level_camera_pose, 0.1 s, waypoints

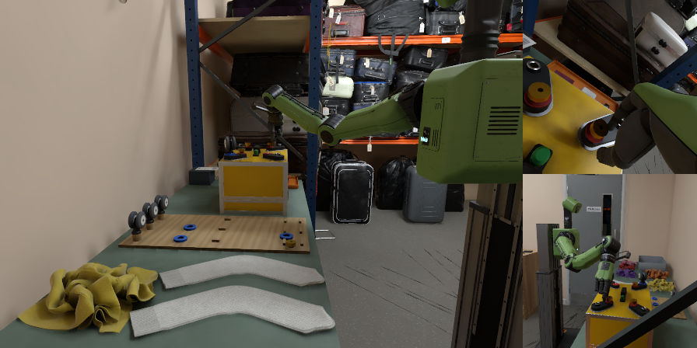R 54 153 1402, 4 100 0, 12 0 99, 16, tips 15 25 124, 15 69 125, 7 44 74, -10 40 66. Base. Camera 391, 0 20 98, 100 0 0
R513538601504600500512500599016t500500500i500500500m500500500r500500500 B500500500

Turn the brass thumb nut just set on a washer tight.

R513538604502600500509500600016
